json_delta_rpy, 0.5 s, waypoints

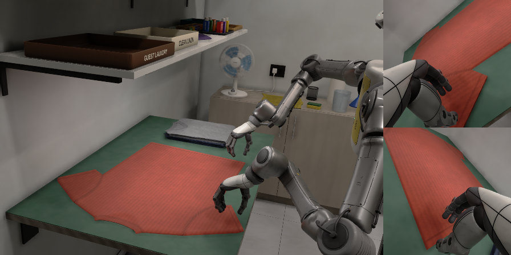R 567 -225 53, 0 0 -100, 82 57 0, 42, tips 14 22 134, 25 80 135, 6 80 135, -11 80 131. L 467 253 54, 0 0 -100, -100 0 0, 42, tips 14 -22 134, 25 -80 135, 6 -80 135, -11 -81 131. Base. Camera 227 1342 720, 33 -88 -33, -93 -37 6

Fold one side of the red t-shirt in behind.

{"right": {"position": {"x": 4.2, "y": 9.1, "z": -36.5}, "thumb": {"thumb_x": 0.4, "thumb_y": 0.0, "thumb_z": 0.1}, "index": {"index_x": 0.0, "index_y": 0.3, "index_z": 0.5}, "middle": {"middle_x": 0.0, "middle_y": -0.8, "middle_z": 0.0}, "ring": {"ring_x": 0.0, "ring_y": -0.2, "ring_z": 0.0}}, "left": {"position": {"x": 2.1, "y": 1.7, "z": -36.1}, "grip": 0.41, "thumb": {"thumb_x": 0.3, "thumb_y": 0.3, "thumb_z": -0.2}, "index": {"index_x": 0.0, "index_y": -0.1, "index_z": 0.0}, "middle": {"middle_x": 0.0, "middle_y": 0.1, "middle_z": 0.0}, "ring": {"ring_x": 0.0, "ring_y": 0.2, "ring_z": 0.0}}, "base": {"forward": 0.1, "left": 0.0, "turn_left": 0.0}}
